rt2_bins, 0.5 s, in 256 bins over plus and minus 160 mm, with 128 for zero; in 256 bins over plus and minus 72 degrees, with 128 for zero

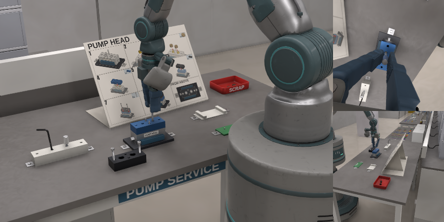R 458 230 113, 0 0 -100, -98 -20 0, 13. Base. Camera -852 577 675, 88 -26 -39, -29 -95 -3

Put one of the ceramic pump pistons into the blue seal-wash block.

0 128 128 106 128 128 128 233 128 128 128
